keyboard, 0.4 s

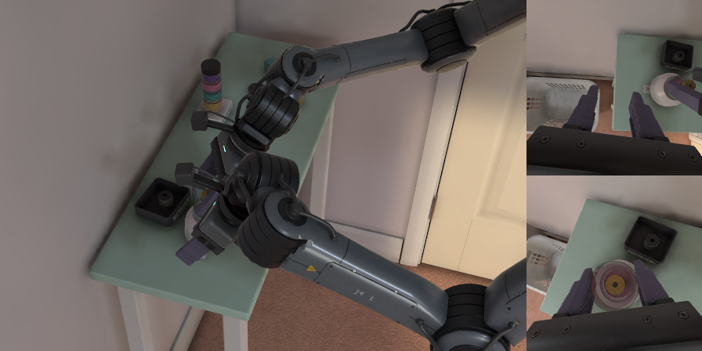R -96 998 935, -55 83 -11, -20 0 98, 57. L -95 926 771, -50 84 20, 40 3 92, 46. Base. Camera 1094, 0 71 70, 100 -1 0

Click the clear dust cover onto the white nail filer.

R> d4 f19 x9
